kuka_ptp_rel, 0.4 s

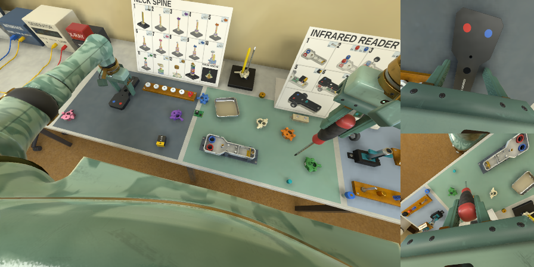R joints 82 55 -61 132 -137 138 43, 352 -227 1072, -1 0 -100, 34 94 0, 29. L joints 48 45 -37 59 87 -101 27, 516 479 814, 1 1 -100, 6 100 1, 70. Torso joints 347. Base. Camera 123 16 1363, 43 11 -89, 25 -97 0

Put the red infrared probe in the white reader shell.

R: GRIP(0.0)
L: PTP_REL {A1 0.16, A2 -0.11, A3 -0.05, A4 -0.25, A5 0.02, A6 -0.17, A7 -0.03}
L: GRIP(31.3)
